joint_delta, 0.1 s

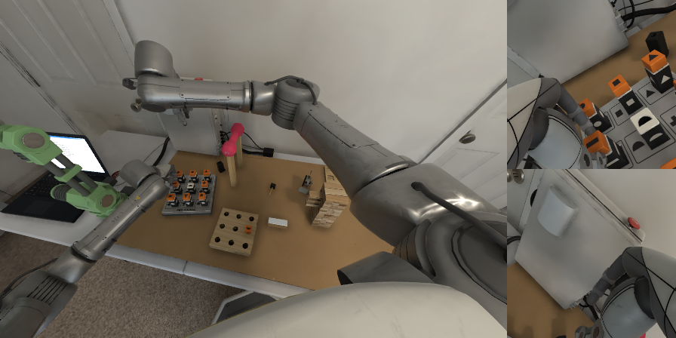R joints 86 22 -66 85 50 -98 91, 733 43 364, 0 0 -100, 96 -29 0, 17, tips 15 27 134, 17 74 135, 7 47 80, -11 44 71. L joints 32 35 -42 102 24 -69 39, 677 173 89, 2 0 -100, -97 25 -2, 9, tips 16 -33 134, 17 -68 135, 7 -48 68, -11 -46 60. Torso joints 755. Base. Head -18 48. Camera 131 -23 702, 63 -21 -74, -31 -95 0

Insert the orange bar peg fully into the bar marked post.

R500500500499500500500499t500500500i500499500m500500500r500500499 L501500500498501500500501t500501501i500499500m500500500r500501501
